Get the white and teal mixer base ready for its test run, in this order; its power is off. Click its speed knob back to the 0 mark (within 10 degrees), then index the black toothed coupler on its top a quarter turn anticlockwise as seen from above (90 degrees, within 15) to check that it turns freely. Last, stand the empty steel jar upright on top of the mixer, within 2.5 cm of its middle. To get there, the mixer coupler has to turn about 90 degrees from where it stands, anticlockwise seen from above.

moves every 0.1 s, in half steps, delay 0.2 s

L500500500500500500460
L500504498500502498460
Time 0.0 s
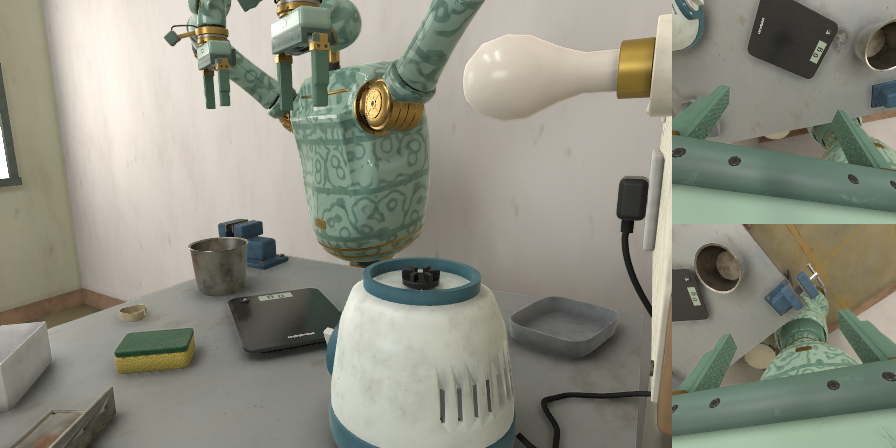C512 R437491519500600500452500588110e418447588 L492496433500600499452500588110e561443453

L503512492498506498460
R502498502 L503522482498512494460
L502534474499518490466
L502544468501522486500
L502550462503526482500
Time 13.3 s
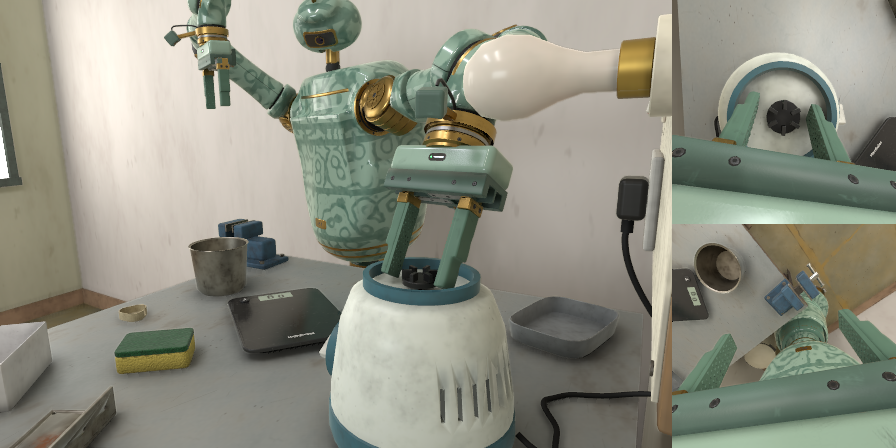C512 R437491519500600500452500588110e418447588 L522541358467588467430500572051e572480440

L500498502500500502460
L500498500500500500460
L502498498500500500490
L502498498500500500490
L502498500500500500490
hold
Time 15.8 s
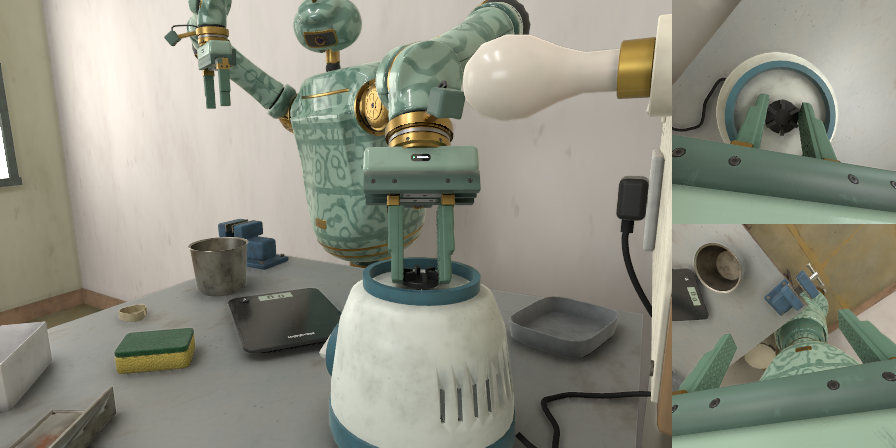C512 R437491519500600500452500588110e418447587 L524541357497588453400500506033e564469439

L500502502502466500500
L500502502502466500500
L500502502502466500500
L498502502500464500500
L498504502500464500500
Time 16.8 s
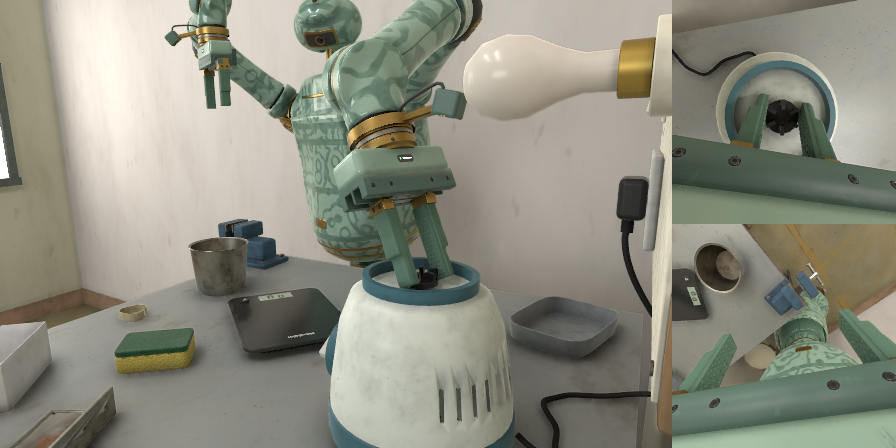C512 R437491519500600500452500588110e418447588 L526540357527588461418500443033e544463435

L496506502502486500500
hold
L494506502502498500518
hold
hold
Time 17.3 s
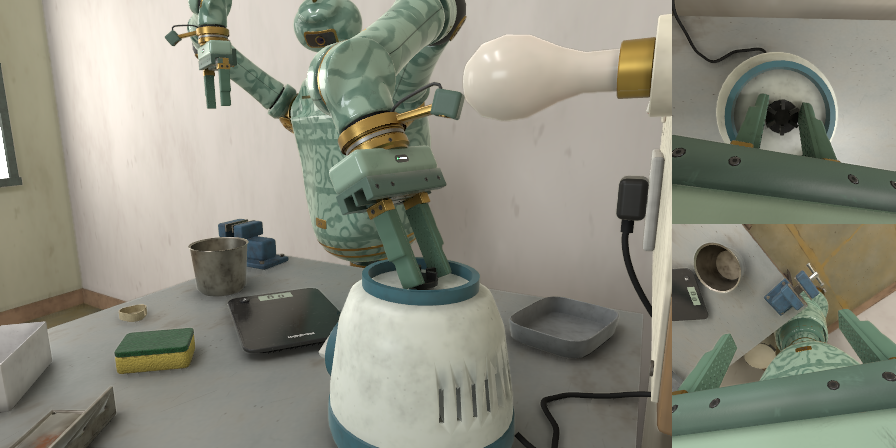C512 R437491519500600500452500588110e418447588 L525540358531588465426499432044e540464435

hold
L502504502
hold
hold
hold
L502496502
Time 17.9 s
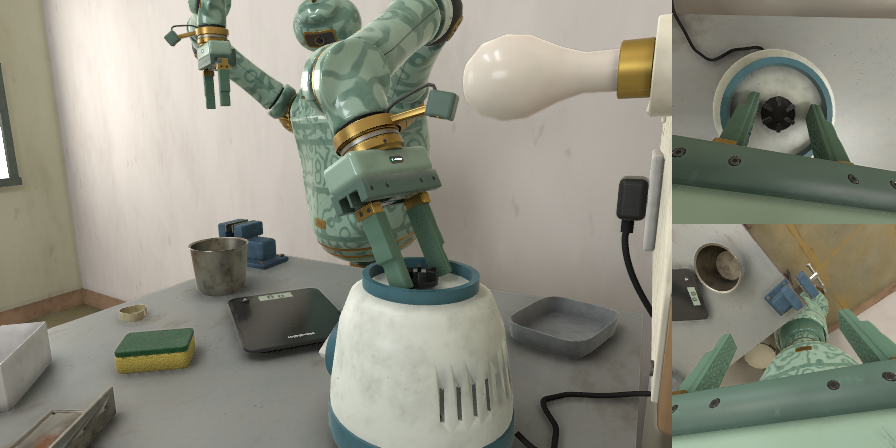C512 R437491519500600500452500588110e418447588 L525540358532588465426500432051e539464435

L500486506500502500493
L491472515502506502500
L482462531504512502500
L471464550508518503500
L460472568510522503500
L451486581512526505500
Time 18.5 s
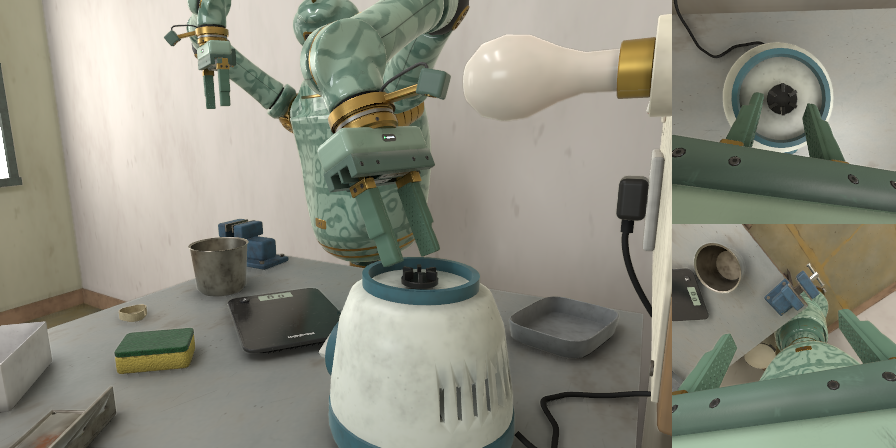C512 R437491519500600500452500588110e418447588 L521533364527590465421501439044e543457438

L444500589512530505500
L444512593514530505500
L444518595514530505500
L444522595514530505500
L444524597514530505500
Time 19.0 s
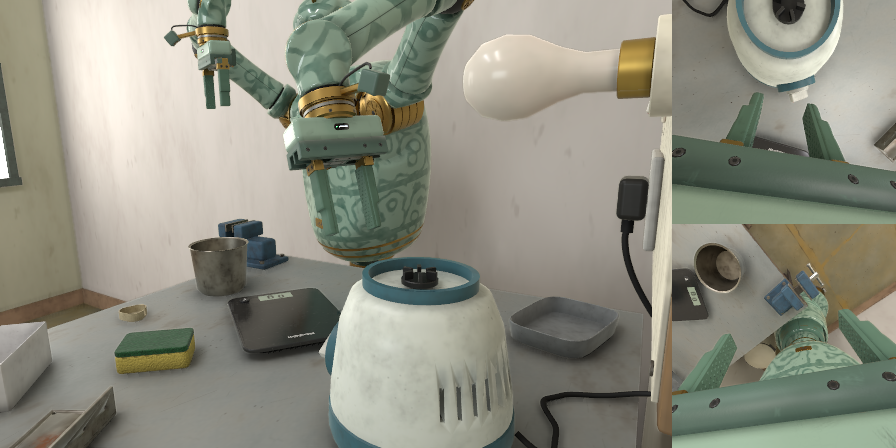C512 R437491519500600500452500588110e418447587 L506534387515594469407502462044e548450443

L444522595514530505500
L444522595514530505500
L444524595516530507500
L444524597516532507500
L444524597514530505500
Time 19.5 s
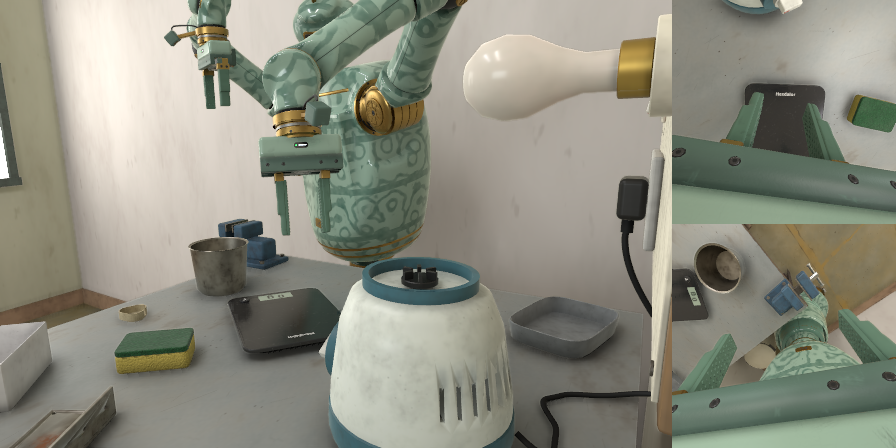C512 R437491519500600500452500588110e418447587 L490540412503597478400501490044e546449444

L444522599514530505500e469510488
L444522599514532507500
L444524599516532507500
L444524597514530505500
L444522599514530507500
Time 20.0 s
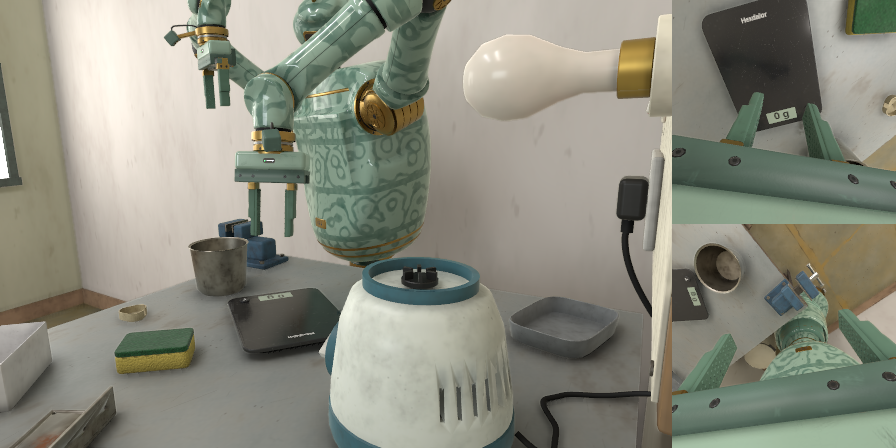C512 R437491519500600500452500588110e418447588 L474546438493599489402495519044e536451441

L446522599516530507500e442520494
L448522595516530507500e447536487
L452522585514528505500e451542485
L459518572510522505500e459542485
L471514552508516505500e471532490
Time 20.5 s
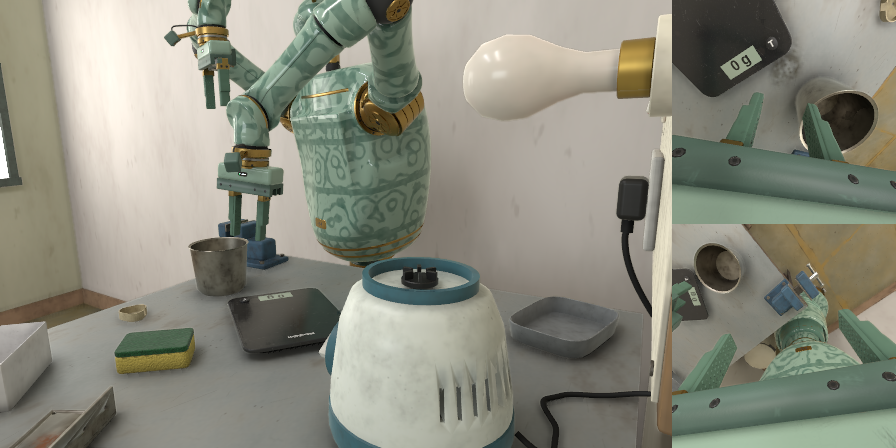C512 R437491519500600500452500588110e418447588 L459553462488599503411488544044e520456440

L482510533506512504500e482524493
L491506517e492518493
hold
hold
hold
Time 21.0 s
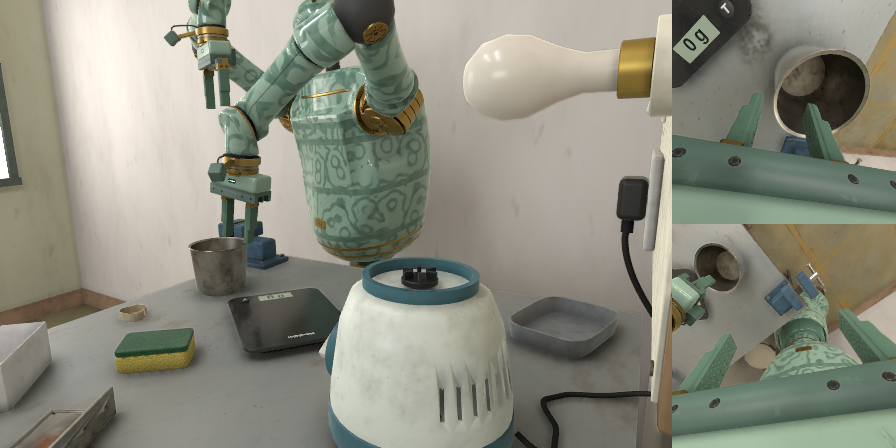C512 R437491519500600500452500588110e418447588 L454555470487599508416485551044e515462438

L500506498502500500500
L500516496
L498528494
L498538496
L500542498
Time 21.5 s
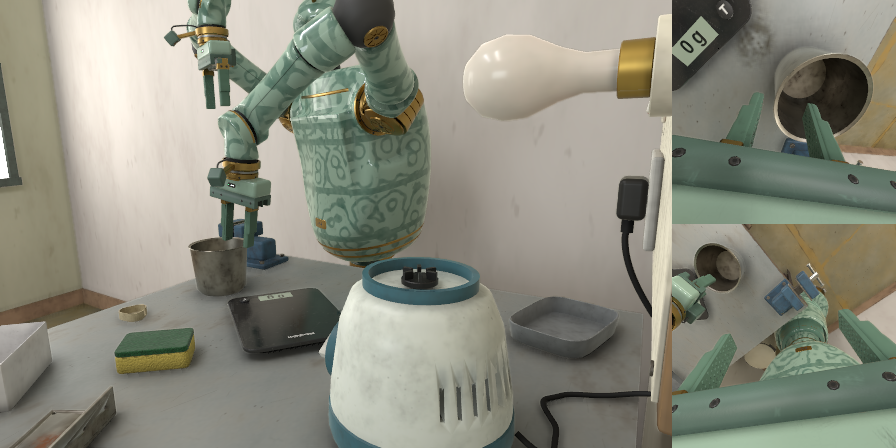C512 R437491519500600500452500588110e418447588 L454559469486599509416484551044e514464437

L500540500
L500530502
L500518502
L500508502
hold
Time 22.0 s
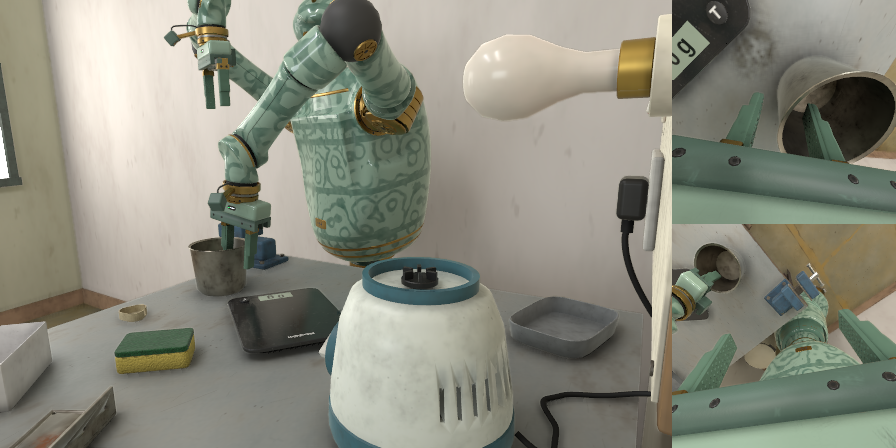C512 R437491519500600500452500588110e418447588 L454568469487599509416484551044e510468437

hold
hold
L500498500500500500460
L500498500500500500460
L500498500500500500462
hold
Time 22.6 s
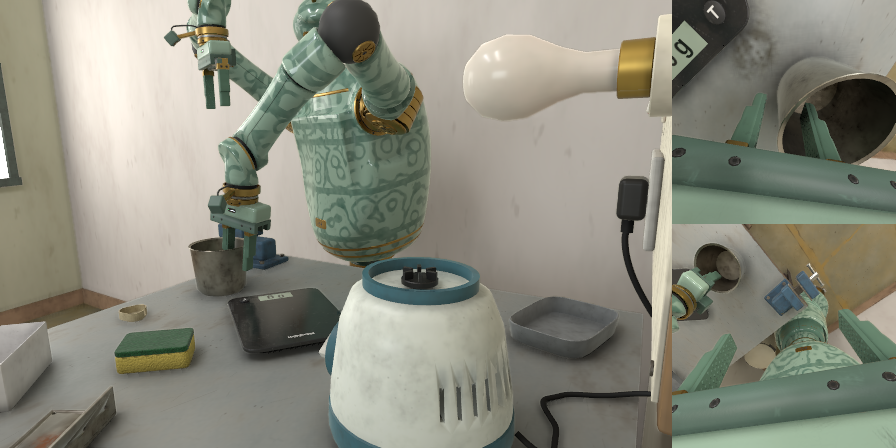C512 R437491519500600500452500588110e418447588 L454568469487599508416484551007e509469437

hold
hold
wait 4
L502490500
L502482500e512498497
L507470492500496500500
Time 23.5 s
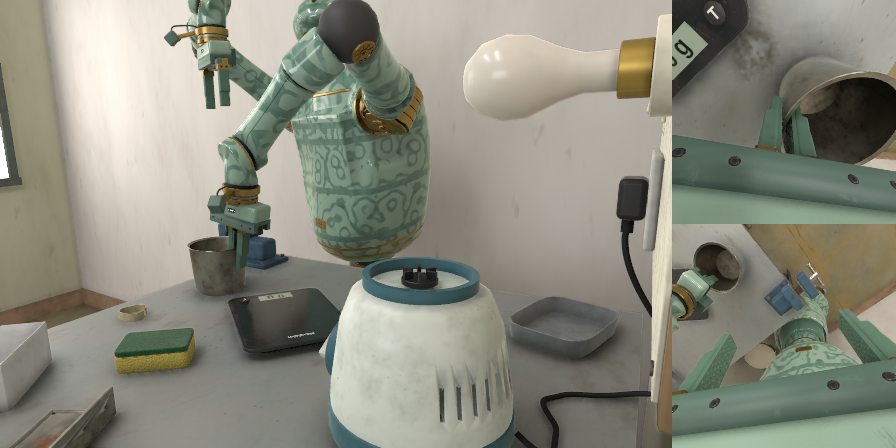C512 R437491519500600500452500588110e418447588 L454568469487599508416484551006e510468437

L515460483500490500500
L526454466500484500500
L535452450500478500500
L546452437500472500500
L553454429500468498500e601502490
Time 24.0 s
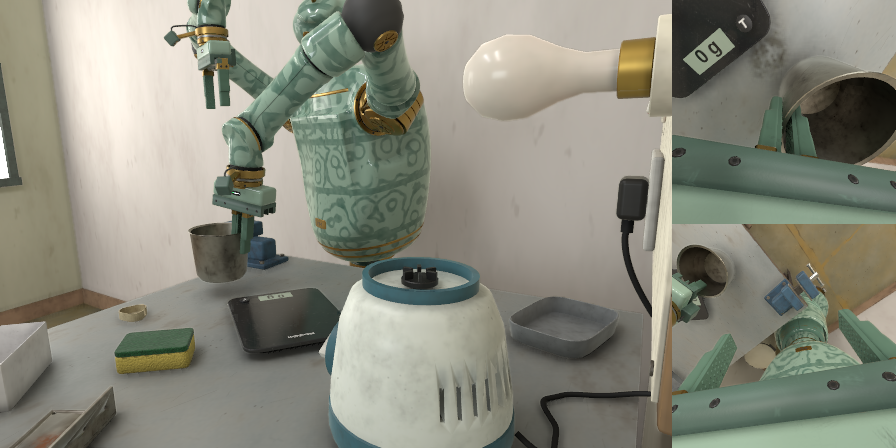C512 R437491519500600500452500588110e418447588 L459557462485599507410484541006e523464435

L557454426500466498500
L559456422498464498500
L559458422498464498500
L559456422500464498500
L559456422500466498500e581540511
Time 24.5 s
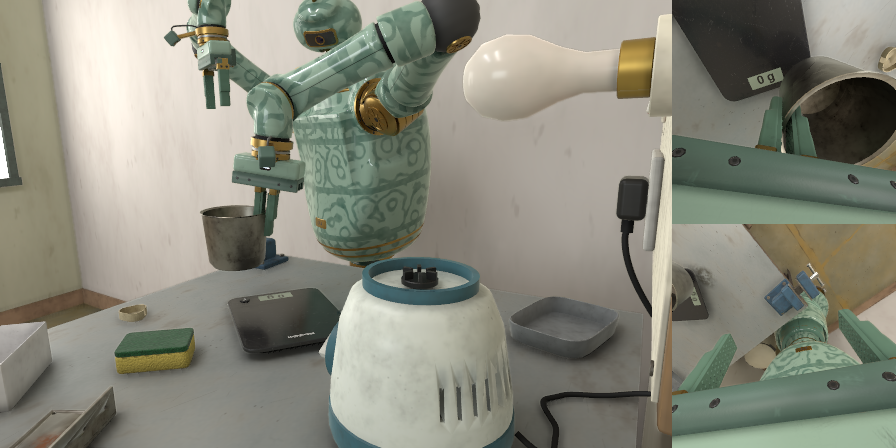C512 R437491519500600500452500588110e418447588 L474545442484599503402484511006e551467435

L559456424498466498500
L559456424498464498500
L559454424498464498500
L559454422500464498500
L559456422500466498500
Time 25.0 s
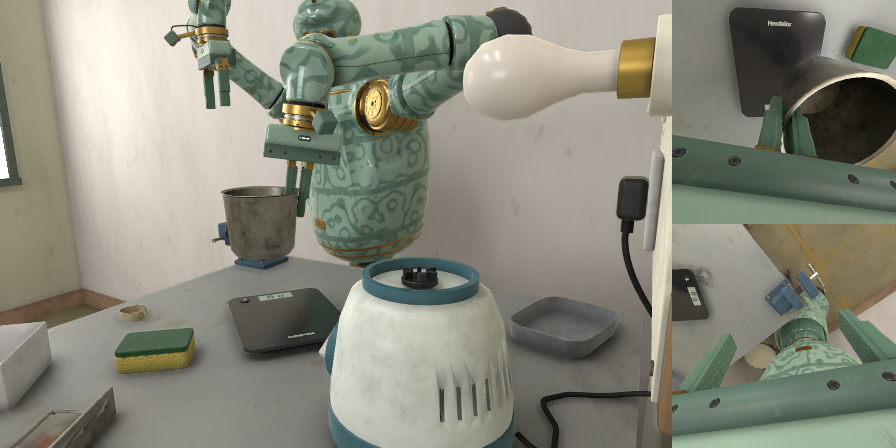C512 R437491519500600500452500588110e418447588 L490534422484599499404484479006e568472440

L561456422498464498500
L561454424498464498500
L559452424498464500500
L559456424498466500500e503484508
L559462424498466498500e498492502
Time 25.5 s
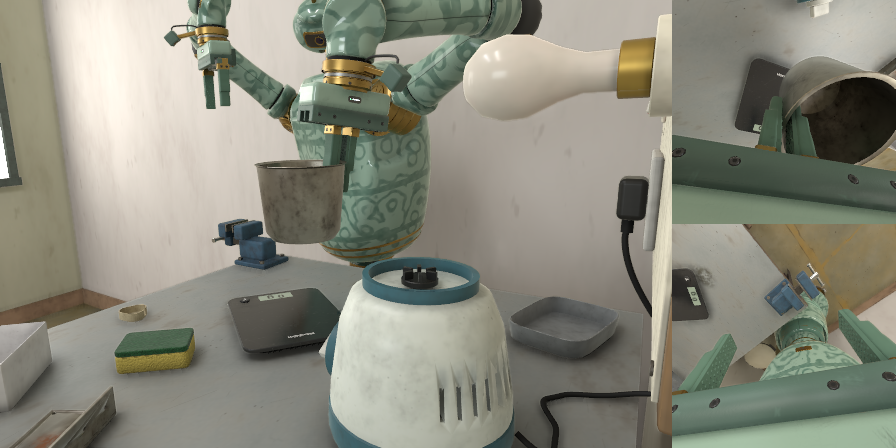C512 R437491519500600500452500588110e418447588 L507522401486599495416485448006e572462446

L559468422500464498500
L559484422500466500500
L559496424498466500500
L555510431498468498500
L546518443498474498500
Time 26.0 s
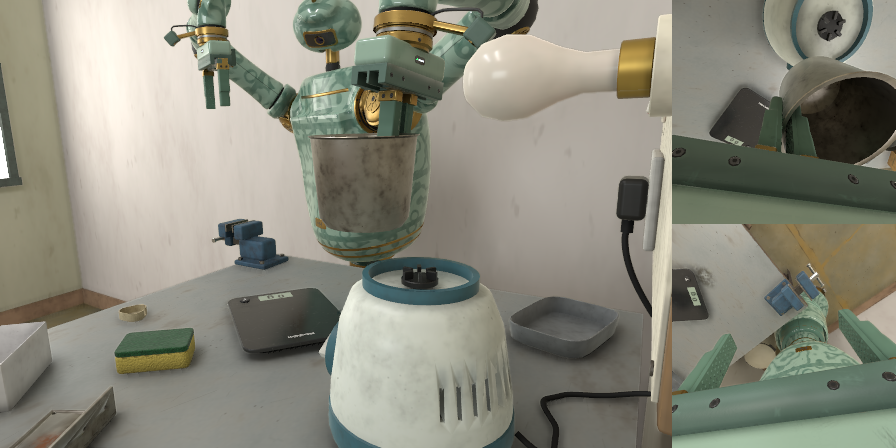C512 R437491519500600500452500588110e418447588 L523516381489599492437486424006e570462445

L533518458498482500500
L520512473498488500500
L509506489
hold
hold
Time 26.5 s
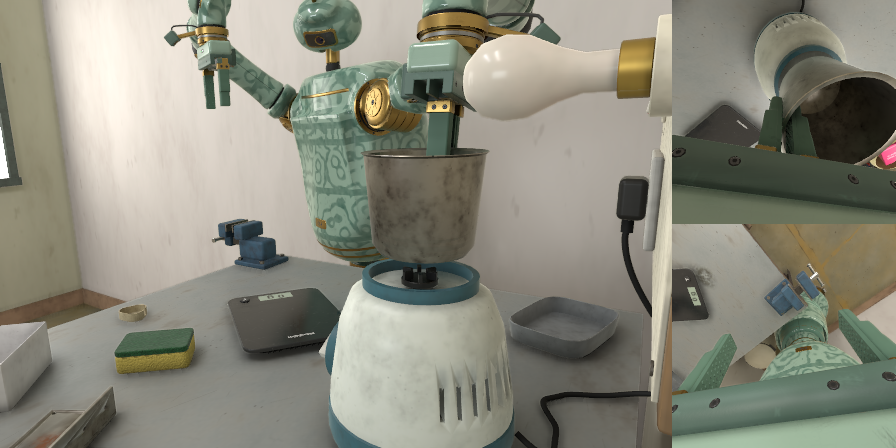C512 R437491519500600500452500588110e418447588 L531520371491599490449487415006e567465442

L500500500
L500502500
L498506502498500500500
L496508502
L498508502
L498508502
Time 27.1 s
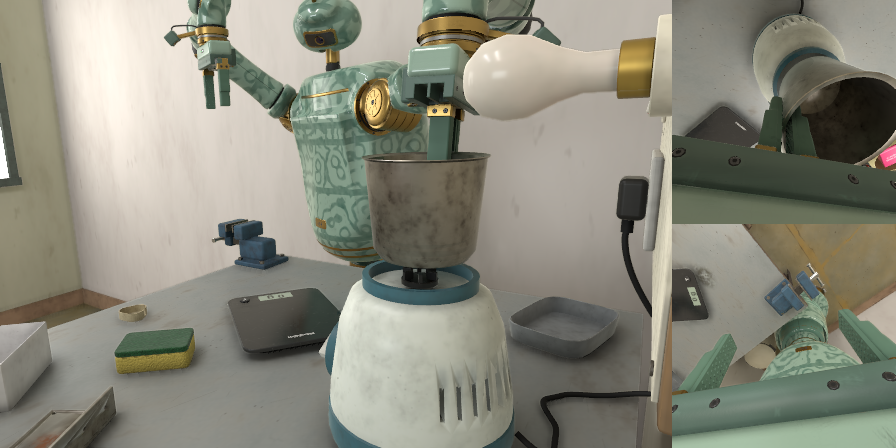C512 R437491519500600500452500588110e418447588 L531522371492599489449486415006e567466441

L498508502498500502500
L498508502
L498506502
L498504500
L500504500
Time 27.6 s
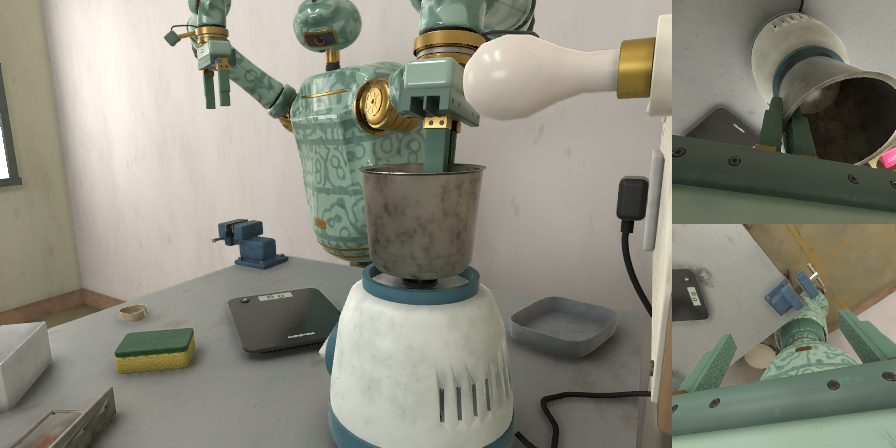C512 R437491519500600500452500588110e418447588 L530524371491599488449485415006e568467441

L502504500
L502502502
L500502502
L500502500
L500504500
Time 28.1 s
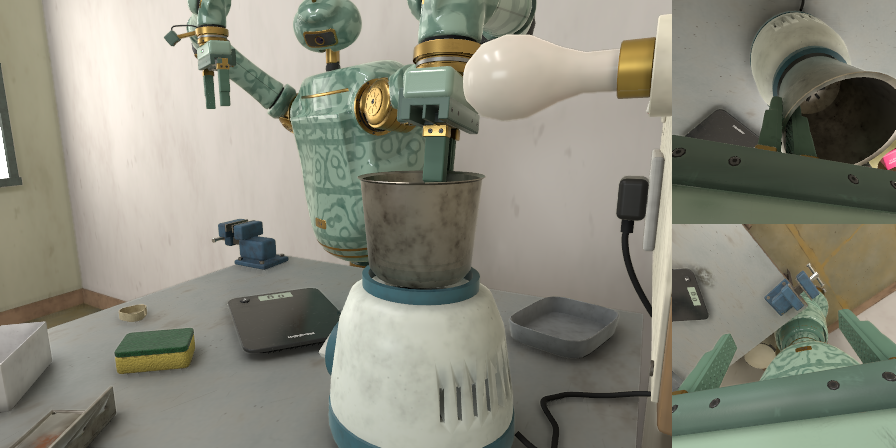C512 R437491519500600500452500588110e418447588 L530526371491599488449485415006e568468441

L500504500
L502506500
L502498500
hold
L500498500
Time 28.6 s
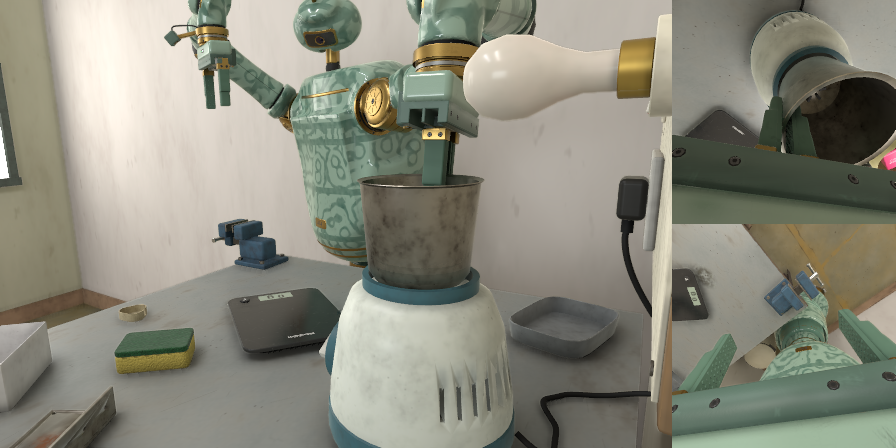C512 R437491519500600500452500588110e418447588 L530527371491599488449485415006e568468441

hold
hold
hold
L500500500500498500538
hold
hold
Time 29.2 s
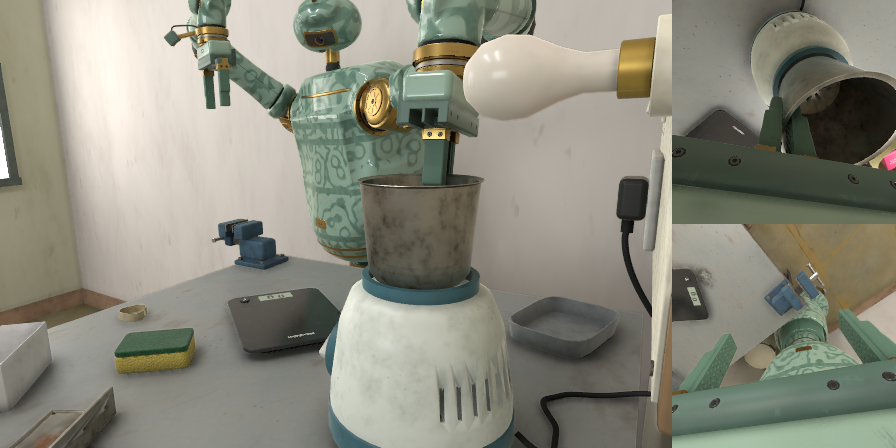C512 R437491519500600500452500588110e418447588 L529527371491599488449485415015e568468441

hold
L502494502
L502486502
L502474504
L504458506
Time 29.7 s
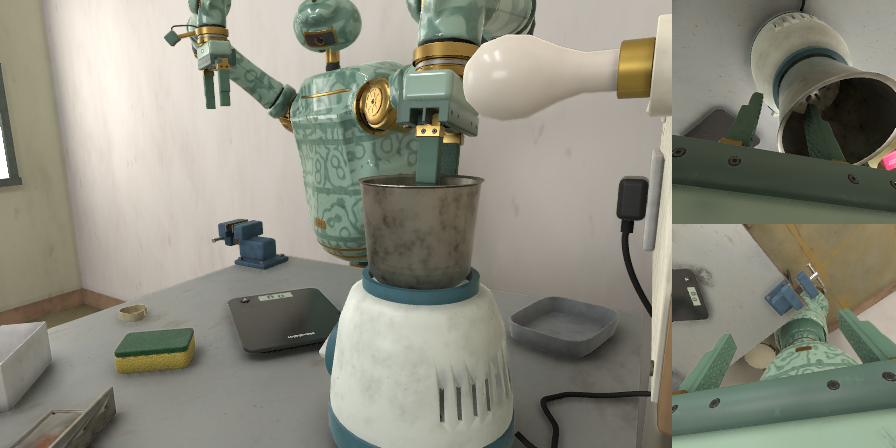C512 R437491519500600500452500588110e418447588 L530526371491599488450485415044e568467441

L503448510
L505444514
L504450526500502498500
L505460548
L504472568500500500500
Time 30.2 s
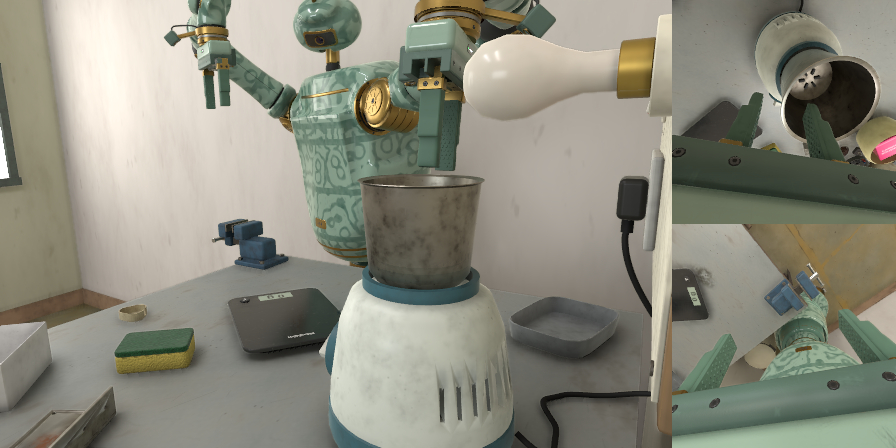C512 R437491519500600500452500588110e418447588 L531513375492599488449485415044e569460445

L505480582
L505488580
L502494562
L500496538
L501498516
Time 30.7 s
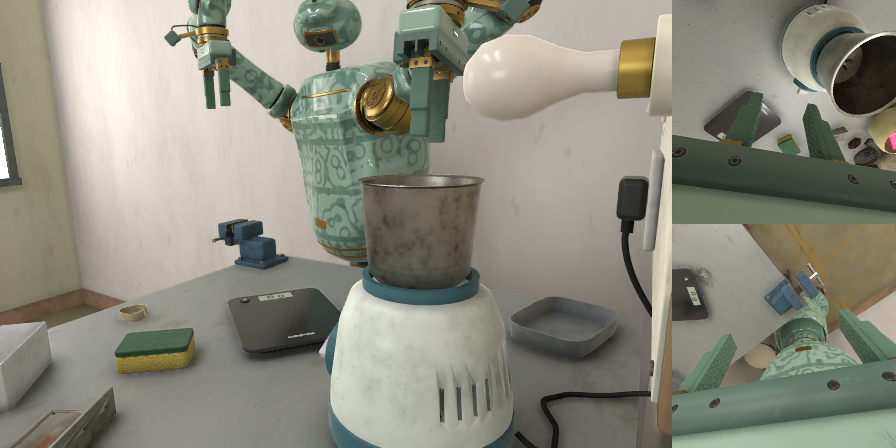C512 R437491519500600500452500588110e418447588 L531508393491599487450485415044e579451458

hold
hold
hold
hold
hold
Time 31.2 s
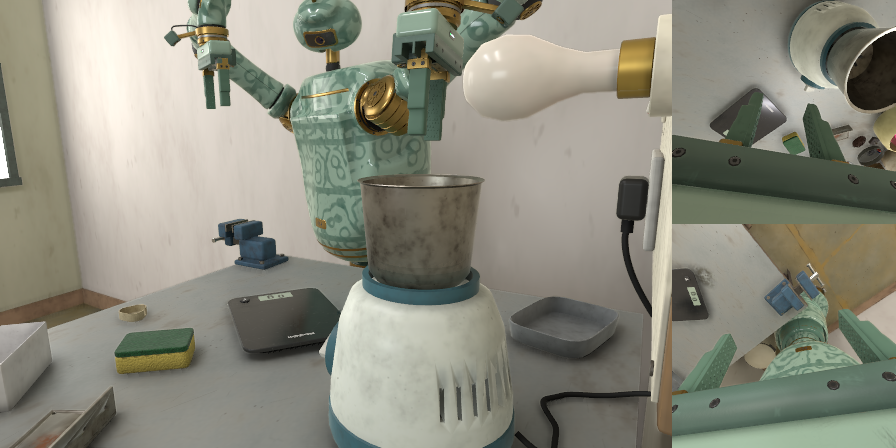C512 R437491519500600500452500588110e418447588 L531508395491599488449485415044e579450459

hold
hold
hold
hold
hold
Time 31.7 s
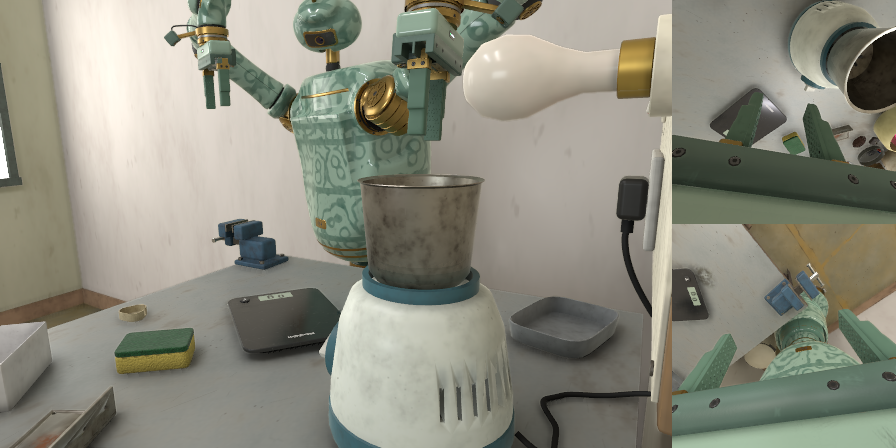C512 R437491519500600500452500588110e418447588 L531508395491599488449485415044e579450459

done
